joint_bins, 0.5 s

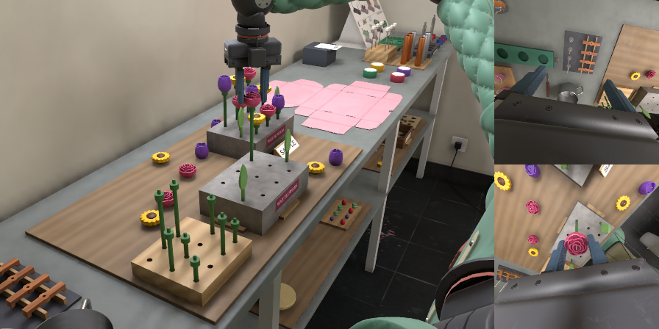R joints 134 44 -113 114 -59 86 -77, 641 -162 223, 0 1 -100, -65 -76 0, 40. L joints 130 55 -111 92 112 -102 35, 766 418 280, 0 0 -100, 0 -100 0, 110. Torso joints 470. Camera 102 621 565, 51 -72 -47, -82 -58 0

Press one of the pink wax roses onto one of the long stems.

120 130 126 134 119 121 132 88 128 128 128 128 128 128 128 255 128
